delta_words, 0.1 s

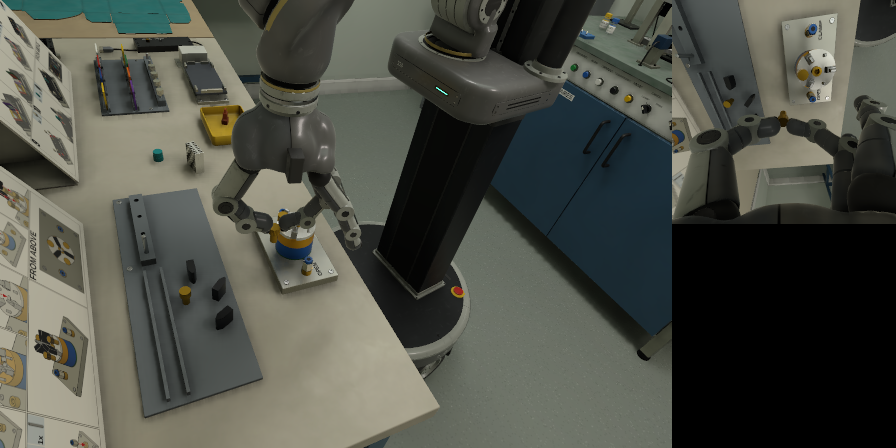R -17 389 414, -1 100 -1, 97 1 26, 7, tips 0 -17 158, 30 99 174, 0 13 160, -30 99 175. Base. Camera 1357, 11 66 74, 99 -16 0

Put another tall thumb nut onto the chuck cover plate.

R right 16 up 10 away 50 ccw 13 tipright 1 close 7t500505497i500497501m500492496r500497501 B500500500
